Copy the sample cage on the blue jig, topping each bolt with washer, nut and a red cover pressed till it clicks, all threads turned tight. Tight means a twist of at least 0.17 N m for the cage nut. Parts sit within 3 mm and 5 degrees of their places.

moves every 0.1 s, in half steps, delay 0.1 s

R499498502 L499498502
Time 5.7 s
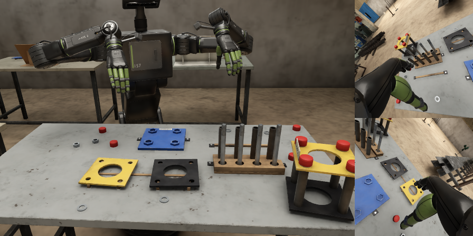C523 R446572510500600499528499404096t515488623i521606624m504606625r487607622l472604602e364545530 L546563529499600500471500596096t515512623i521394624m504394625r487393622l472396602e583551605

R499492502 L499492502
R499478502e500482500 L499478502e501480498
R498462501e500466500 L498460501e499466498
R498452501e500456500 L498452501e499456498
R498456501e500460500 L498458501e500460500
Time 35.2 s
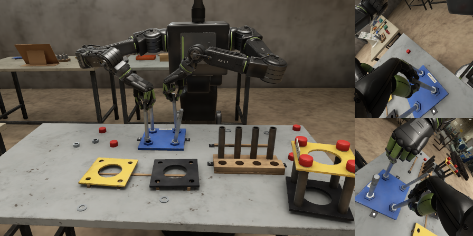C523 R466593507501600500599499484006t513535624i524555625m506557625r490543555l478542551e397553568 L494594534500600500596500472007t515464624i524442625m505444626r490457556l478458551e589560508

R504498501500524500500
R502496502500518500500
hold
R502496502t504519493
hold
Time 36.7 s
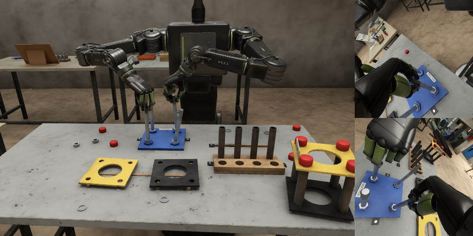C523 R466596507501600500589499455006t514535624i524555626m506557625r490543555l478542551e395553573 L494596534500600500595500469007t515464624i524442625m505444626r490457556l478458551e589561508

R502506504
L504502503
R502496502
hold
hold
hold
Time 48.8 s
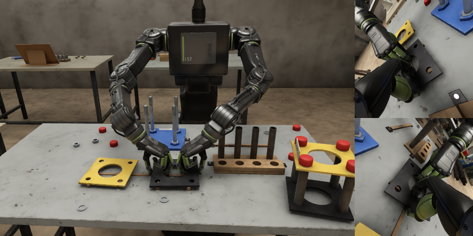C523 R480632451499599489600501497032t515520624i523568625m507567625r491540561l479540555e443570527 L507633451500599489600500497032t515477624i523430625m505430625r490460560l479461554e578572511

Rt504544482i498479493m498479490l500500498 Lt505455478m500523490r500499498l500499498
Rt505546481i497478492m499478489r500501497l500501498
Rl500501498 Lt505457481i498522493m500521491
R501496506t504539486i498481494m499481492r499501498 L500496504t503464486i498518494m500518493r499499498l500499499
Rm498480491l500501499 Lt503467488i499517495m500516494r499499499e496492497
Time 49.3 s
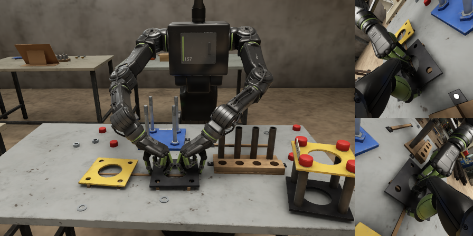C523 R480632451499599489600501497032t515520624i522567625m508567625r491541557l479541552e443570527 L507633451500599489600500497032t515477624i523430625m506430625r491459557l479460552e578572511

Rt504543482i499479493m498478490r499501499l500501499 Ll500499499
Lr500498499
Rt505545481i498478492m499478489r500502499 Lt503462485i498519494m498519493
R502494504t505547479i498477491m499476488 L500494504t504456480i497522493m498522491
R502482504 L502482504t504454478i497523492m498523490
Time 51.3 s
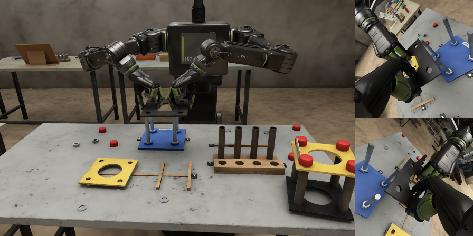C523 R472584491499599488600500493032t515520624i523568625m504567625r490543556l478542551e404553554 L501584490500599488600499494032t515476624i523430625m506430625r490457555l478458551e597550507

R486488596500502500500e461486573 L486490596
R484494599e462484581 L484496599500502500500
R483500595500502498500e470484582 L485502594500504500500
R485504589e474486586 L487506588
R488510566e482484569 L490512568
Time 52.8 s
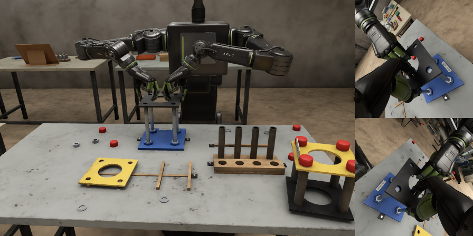C523 R467592522499599487600500490031t515521624i522567625m509567626r490543556l478542551e393548582 L496591520500599487600499491032t516476624i523429625m506430625r490457555l478458551e593554507

R502536504 L502538502
R500524504 L502524502
R502506504 L502506502
hold
hold
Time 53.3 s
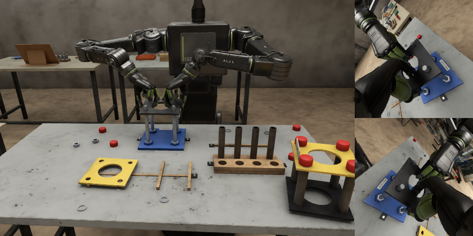C523 R467597522499599487600500490031t515521624i522567625m510567626r490543556l478542551e393549583 L496597520500599487600499491032t516476624i523430625m506430625r490457555l478458551e594557508

R502522504 L502522502
R500552504 L502552502
R502568504 L502568502
R502566502 L502566500
R502564504 L504564501
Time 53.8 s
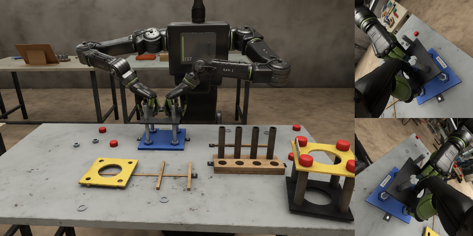C523 R467611522499599487600499490031t515521624i522567625m510567626r490543556l478542551e393553582 L495611520500599487600499491032t516476624i523430625m506430625r490457555l478458551e595566510

R500564504 L504564501
R500566504 L502564502
R500562504 L502562502t504456479m499524489
R500548504 L502548502
R500534504 L502532502
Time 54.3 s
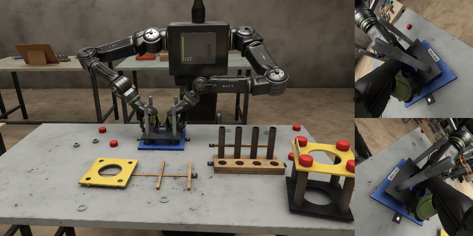C523 R467628522500599487600499490031t515521624i522567625m510567626r490543556l478542551e395559581 L495628520500599487600499492032t516476624i523430625m507430625r490457555l478458551e595575514

R500514504 L502514502e502504502
Le500496498
Rt504547480i499478492
hold
R500502504t503536487i499483494m496481491 L504502501t502465487i499518495m498518493
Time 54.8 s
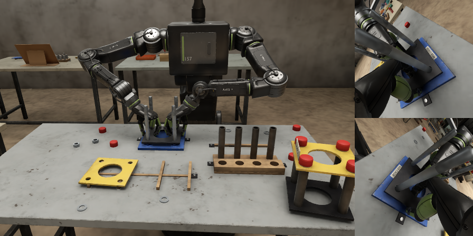C523 R467630522500599486599499490031t516520624i524567625m510567625r490543556l478542551e395560581 L495630520499599487600500492032t516476624i523430625m507430625r490457555l478458551e595576514

R501502506500500502500t500513498i498494499m498493498 L504502501500502500500t500487497i500506499m499507498
R501502506t499499500i499501500m500501500 L504502501500504500500t500501500i500499500m500499500
R500502504502500502500t499497500i499503500m501503500 Lt500503500i500497500m501497500
R500502504t500496500i499505500m501505500 Lt500505500i500496500m501496500
Rt500489499i499515500m500515499r500498504l500498504 Lt499514500i500487500m500487500r500502504l500502504
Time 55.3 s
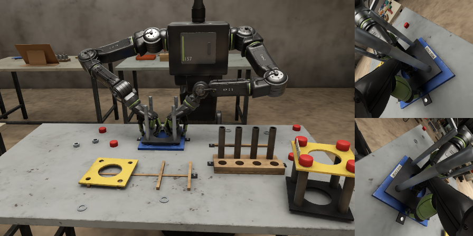C523 R467631522499599487599500489039t515517624i523571625m510571626r490543556l478542551e395560580 L495630519499599487599500490039t516480624i523426625m507426625r490457555l478458551e595575514

Rt500492500i500514500m498513499r500499504l500499503 L502496502t499510500i500485500l500501503
Rt500497500i501507500m498509500r500498507l501498506 L500476502t499505500i501485499m499494500r500502507l501502506
Rm498506500 L497448504i501491499r500500504
Rt500502500m497505500r500500503l500500503 L495416505t500499500i501503500m499497500r500500502l500500503
Ri500499500m497502500r500500502l500500502 L499400504t500499500i500508501r500500502l500500502
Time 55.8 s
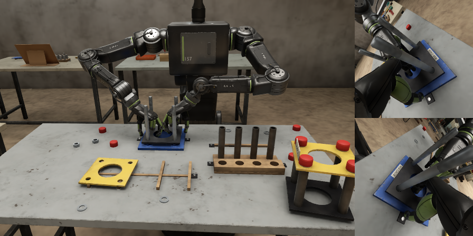C523 R467631522499599487599500490057t515511624i524582625m507583625r490541563l479539557e395560581 L495621519499599487599500490060t515488624i524411625m506418625r490459563l479461557e595571512

Rt500501500m499499500r500500502l500500502 L500390504m500501500r500500502e493434475
R502494502m500498500 L502392504i500504500
R502474502m501498500r500500502e496484500 L502394502r500500502l501500501
R502446502 L502404502
R502420502 L506430499500498500500
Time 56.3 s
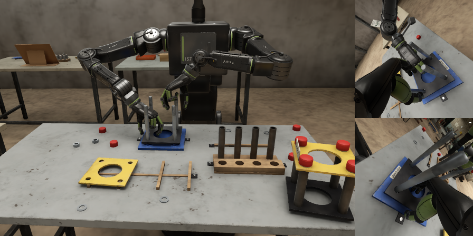C523 R467625522499599487599500490055t515512624i524582625m506582625r490541566l478539559e394557581 L496593520499599487599499490055t515488624i524419625m506419625r490459565l479461559e594554507

R502400502 L515458492500496500500r500501501
R502392502500500500500 L539480473502490500500
R504390501 L563494456502484500500
R504394501 L580502444504480501500
R504404501 L585504441504476501500
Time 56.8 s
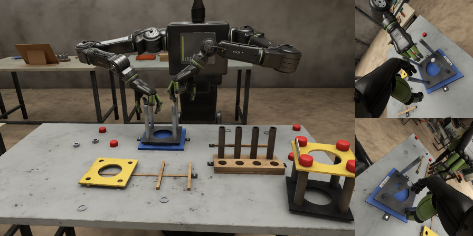C523 R467598522499599487599500489055t515512624i524582625m507582625r490541566l478539559e393549583 L507588511500599489600500501055t515488624i524419625m506419625r490460566l479461559e606552510

R508430499 L587504439504474500500
R515456492502504500500 L587504439504472500500
R537476473502510500500 L587506439504470500500
R563484454502516500500e522518415 L587506441504466501500
R580490444504520500500 L590510443504464501500e564496545
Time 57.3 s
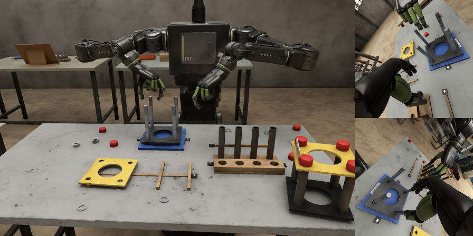C523 R475587517498599488599500483055t515512624i524582625m507582625r490541566l478539559e395550572 L530590495502600493596500528055t515488624i524419625m506419625r490460566l479461559e626553521

R587490441504522500500 L592516444504464501500e558494545
R590492443504522498500 L590518447504464501500
R590494443504524498500 L590518449504462503500
R590500445504524498500 L590516449504462503500
R590508447504526498500 L586516447504462503500
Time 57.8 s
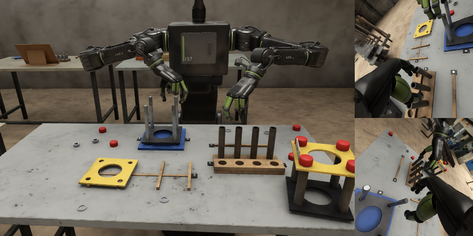C523 R498586501497600493593500463055t515512624i524582625m507582625r490541566l478539559e411554544 L555595480501600499581500559055t515488624i524419625m506419625r490460566l479461559e640552533

R588516447504526498500 L571518455502468502500
R584522445502524498500 L552514467500476502500
R584526445502524498500 L528508484500486500500
R584528445502524498500
R582530448504522498500
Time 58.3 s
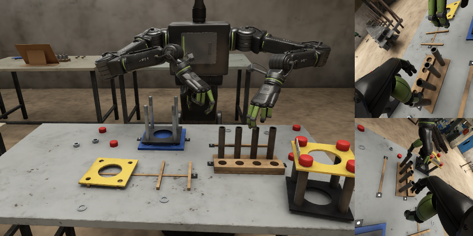C523 R522592486497600498582501443055t515512624i524582625m507582625r490541566l478539559e433558527 L567599472499600500568500573055t515488624i524419625m506419625r490460566l479461559e643553538

R578530448501522496500
R565528456501518496500e571508473 L496496502500500500500
R548522468500514498500
R524512483500508498500
hold
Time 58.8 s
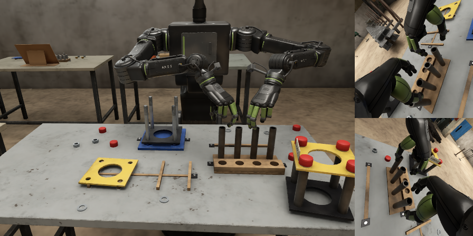C523 R539598476499600500573501432055t515512624i524582625m507582625r490541566l478539559e450560521 L567598472499600501568500573055t515488624i524419625m506419625r490460566l479461559e643552537

hold
hold
hold
hold
R496498500
R496500500 L498500502
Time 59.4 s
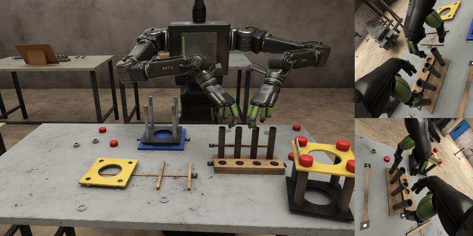C523 R538598476500600500573500432055t515512624i524582625m507582625r490541566l478539559e450560521 L567598473499600500568500573055t515488624i524419625m506419625r490460566l479461559e643552537

hold
L496498502
hold
hold
R496512502t500505500i500495500m500495500 L496514502t500495500i500505500m500505500
R494528503498502500500 L496530502
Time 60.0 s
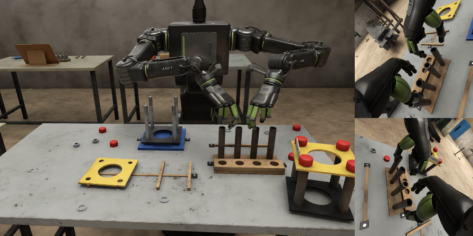C523 R538599476500600500573500432053t515513624i524581625m507581625r490541566l478539559e450561521 L566600472499600500568500573053t515487624i524419625m506420625r490460566l479461559e643553537

R494538503t500505500i500495500m500495500 L496538502t500495500i500505500m500505500
R496536502t500504500i500495500m500495500 L496534502t500496500i500505500m500505500
R498526502t500504500i500495500m500495500 L496526502t500496500i500505500m500505500
R498516502t500504500i500495500m500495500 L498516502t500496500i500505500m500505500
Rt500504500i500495500m500495500 L498506502t500496500i500505500m500505500
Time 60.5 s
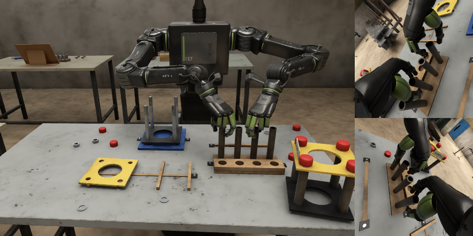C523 R538608476499600499572500431037t515520624i524572625m506572625r490541566l478539559e449566522 L566608472499600501568500573037t515480624i524428625m506428625r490460566l479461559e642556537

Rt500504500i500495500m500495500 Lt500496500i500505500m500505500
R498498502t500504500i500495500m500495500 Lt500496500i500505500m500505500
Rt500504500i500495500m500495500 Lt500496500i500505500m500505500
Rt500504500i500495500m500495500 Lt500496500i500505500m500505500
Rt500504500i500494500m500495500 Lt500495500i500505500m500505500
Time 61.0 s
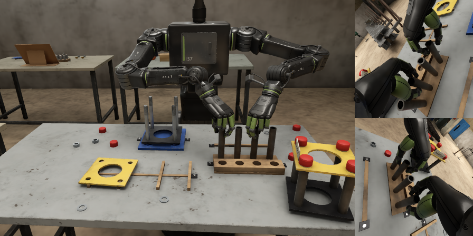C523 R538608476499600499572500431024t515526624i524564626m506564625r490541566l478539559e449566523 L566608472499600501568500573024t515474624i524436625m506436625r490460566l479461559e642556537

Rt500505500i500494500m500495500 Lt500495500i500505500m500505500
Rt500505500i500494500m500495500 Lt500495500i500505500m500505500
Rt500501500i500498500m500499500 Lt500499500i500501500m500501500
Rt500509498i499496498m500497498r500500499l501500499 Lt500491497i499503498m500503498r500500499
Rt501517495i498492497m499494497r500500497l501500497 Lt501483495i498506498m500506497r500500497l500500497
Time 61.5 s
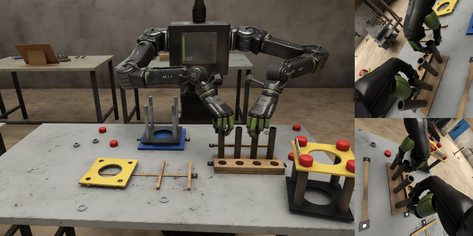C523 R538608476500600499572500431018t515528625i524560626m507561626r490541566l479539559e449566523 L566608473499600500568500573018t515472625i524439625m506439626r490460566l479461559e642556537

Rt502521493i498490496m499491496 Lt502478493i498509497m499509496
Rr500500497 Lt502480494m499510496r500500497
Rt502517495i498489497r500500497l500500498 Li499510497r500500497l501499498
R498492502t502513496i498490497m500493497l501500498 L498494502r500500497l501499498
R498474502r500500497l501501498 L498474502r500500497l501499498
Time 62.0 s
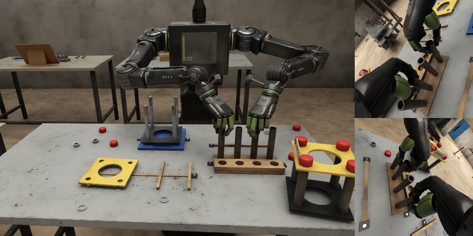C523 R538608476499600499572500431015t515530624i524560626m506560625r490540561l479539555e449566523 L566608473499600501568500573015t515470624i524440625m506440625r490460561l479460555e642556537

R498452502t501514496r500500497l500501498 L498450502m500510495r500500497l500500498e504478498
R495442505t501516496l500500498 L497442506500502500500
R487444510500496500500t502518495i498489496m500493497r500501497l500500498 L490444515500506500500i497511496m500509496r500499497l500500498
R464446517500494500500t502520494m500492497l500501498 L472446536500514500500
R437446526500492500500t502521493i498488495m500491496 L454446554500522500500
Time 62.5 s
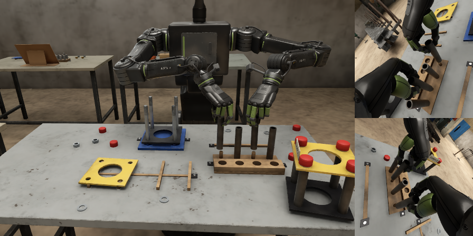C523 R534595477499600499574500433015t515529624i524560626m506560625r490541557l479540552e446560522 L564596476499600501572500570015t515470624i524440626m505440625r491459557l479460552e643551537

R418444534500488500500i498488496r499501499e425472525 L442444570500528500500r499499499l500499499
R412442539500486500500l500501499e421468532 L435442575500530500500
R414440539500486500500 L432440573500530500500
R414438539500486500500r500501499 L430442571500532500500t501481494r500498499l500499499
R414438539502486500500 L428444569500534500500
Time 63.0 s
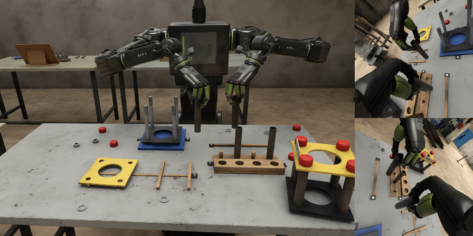C523 R512581486499600499581500442015t515530624i524560626m507559625r490542556l478542551e425553531 L547581494500600500588500547015t515470624i524440626m505440625r490458556l478458551e639548531

R416436539502486500500 L424444568500534500500e454478451
R414436541500486500500 L421446566502534500500e441472447
R415436543500488500500 L419450564502534500500e433472446
R415440543502488500500 L415454563500534500500
R411448545502488500500 L415458563500534500500
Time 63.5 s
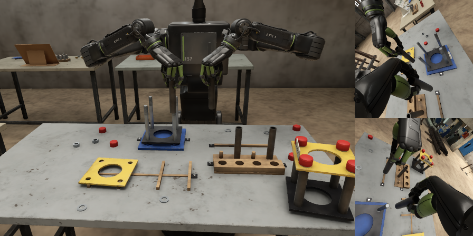C523 R489565496500600499587500451015t515530624i524560626m507559625r490543556l478542551e409546545 L526568511500600501599499517015t514470624i524440625m505440625r490457556l478458551e622541517

R407462548500488500500 L413462565500532500500
R407480548500488500500 L413466565500532500500
R423502542502490500500 L414472567500532500500
R443514531502494502500 L416480567500530502500
R472512518 L432500555500526502500
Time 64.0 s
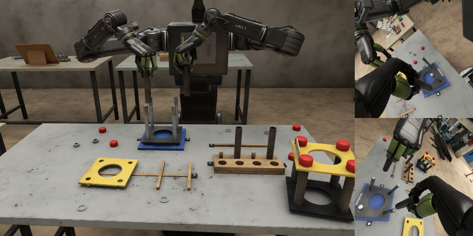C523 R467562507500600499591500459015t515530624i524560626m507559625r490543556l478542551e398546564 L502561528501600500599499487015t514470624i524440625m505440625r490457556l478458551e596535506

L453512540500522502500
L478512521
L495504509500504500500e488494499
Re499492504 Le498496500
hold
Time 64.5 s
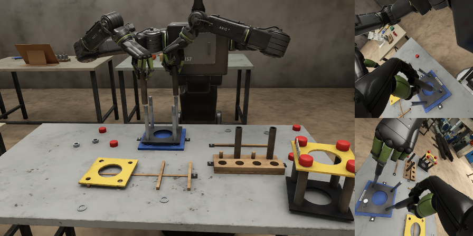C523 R466563507499600500591500460015t515530624i524560626m507559625r490543556l478542551e397546565 L495563534501600500597499477015t514470624i524440625m505440625r490457556l478458551e587536505

hold
hold
hold
R504496501 L506496501t503481494
R506496501
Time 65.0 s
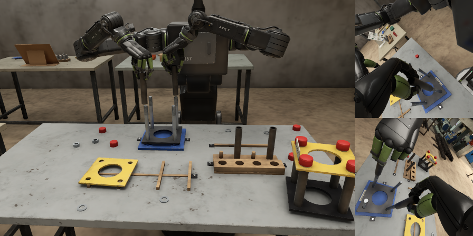C523 R466563507500600500591500460015t515530624i524560626m507559625r490543556l478542551e397545565 L495563534501600500597499477015t514470624i524440625m505440625r490457556l478458551e587536505

hold
hold
hold
R504500503498498500500 L500502504
R504504503 L500506504
R504508503 L500510504
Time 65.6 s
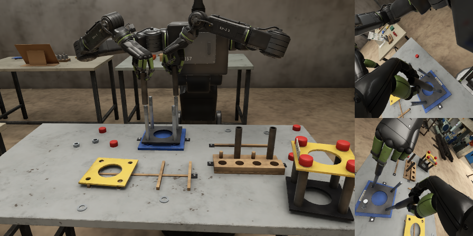C523 R467564508499600499592500460015t515530624i524560626m507559625r490543556l478542551e397545565 L495564534501600500597499477015t515470624i524440625m505440625r490457556l478458551e587537505

R504516503 L502516504
R502530502 L504532503500498502500
R500548502500500498500 L504548501
R500566502 L504566500502500502500
R498578502500500498500 L506578499
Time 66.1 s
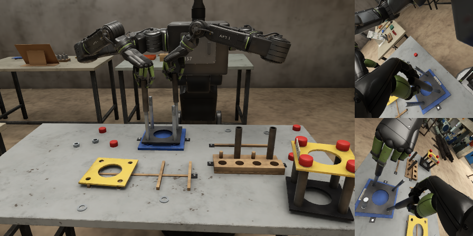C523 R467575508501600499592499460015t515530624i524560626m507559625r490543556l478542551e396549569 L495575534500600501598500478015t515470624i524440625m505440625r490457556l478458551e589544505

R500582502 L506584501500500502500e515552506
R502582502 L502582502e513548506
R502582504 L502582502e507550509
R500576504 L502576502e507546509
R500558502 L502558504e507534507
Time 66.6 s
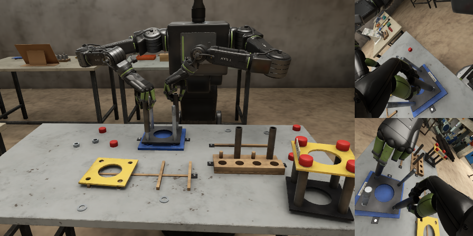C523 R466598508501600499592498461015t515530624i524560626m507560625r490543556l478542551e396555573 L495598533499600501598501478015t515470624i524440625m505440625r490457556l478458551e592557508

R502536502 L502538504e505524505
R502514502 L502516502e502508502
R502502504
hold
hold
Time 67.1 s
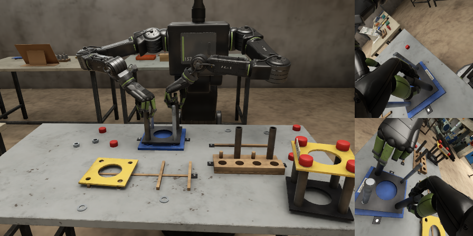C523 R466603508501600499592498461015t515530624i524560626m507560625r490543556l478542551e396556574 L496603533499600501598501478015t515470624i524440625m505441625r490457556l478458551e593560508

R502500502500502500500t502515496i499490497m499493498 L502500502500502500500t502485496i498509497m500506498
Rt501505499i500497499m500498499 L502500502500504500500t501495499i499503499m500502499
R502498502500502500500t500499500i500501500m500501500 Lt500501500i500499500m500499500
R500494502t500497500i499504500m500503500 L502496502t500503500i500497500m500497500
R500476502t500495500i499505500m500505500 L502476504t500504500i500495500m500495500
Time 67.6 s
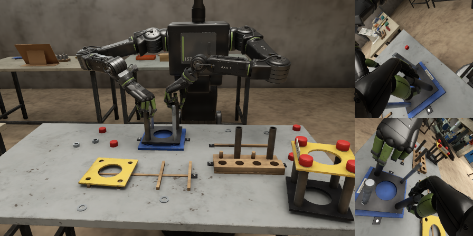C523 R466603508502600499591498459019t515528624i524562626m506562626r490543556l478542551e396556574 L496603533499600501597501476019t514472625i524438625m505439625r490457556l478458551e593560508

R502452504t500486500i499517499m500516499r500500503l500498504 L500452504t500513500i500484500m500483500r500502504l500502504
R504432503t500491500i500514499r500499504l500499503 L502436502t500510500i500486500m501486500r500501504l500501503
R508428501i500508500m500509500r500498507l501498506 L506434501t501506500i500491500m501491500r500502507l501502506
R529442490i500501500r500499504l500499503 L519444494500494500500l500500503
R554460481i500499500m500499500r500501503l500500503e521502441 L538460483500490500500r500500504l500500503
